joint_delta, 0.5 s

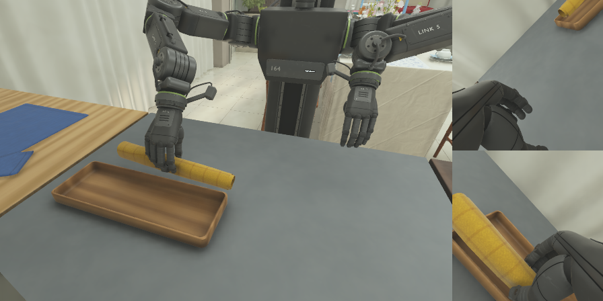R joints 109 36 -121 81 82 -44 46, 658 -196 86, -1 0 -100, 99 11 -1, 21, tips 14 21 105, 17 55 106, 3 53 105, -11 49 103, -23 49 92. L joints 122 52 -123 134 60 -65 87, 453 157 103, 0 0 -100, -100 5 0, 46, tips 12 -10 104, 18 -69 105, 3 -69 106, -11 -69 102, -23 -70 92. Torso joints 589. Base. Camera 1034 40 403, -80 -25 -55, -30 95 0

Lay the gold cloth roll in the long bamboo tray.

R362431598155666515164485t500524492i500487496m500495498r501496498l500500500 L500500500501500499500499t500500500i500500500m500500500r500500500l500500500
